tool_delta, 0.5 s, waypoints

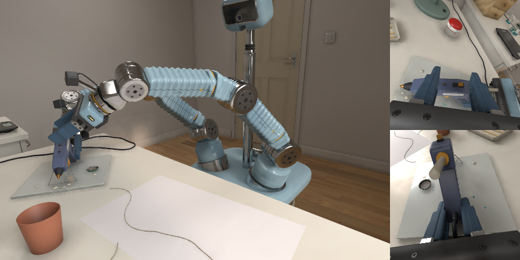R -377 251 650, 26 56 -79, -95 0 -31, 25. L -344 153 565, -86 50 -1, -21 -34 91, 50. Camera 1033, -1 28 96, 100 4 0

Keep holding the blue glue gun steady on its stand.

R500500500500500500476 L493486508500500500500
